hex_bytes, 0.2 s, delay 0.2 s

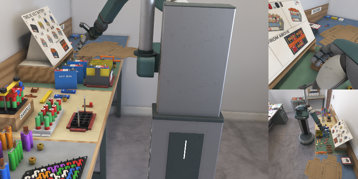R -312 464 1774, -59 81 -5, -9 0 100, 60, tips 15 9 125, 21 84 125, 4 84 125. Base. Camera 1431, 1 37 93, 100 -4 0

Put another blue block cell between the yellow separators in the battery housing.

8008008008008008006018008008008008008008008008005598017F6
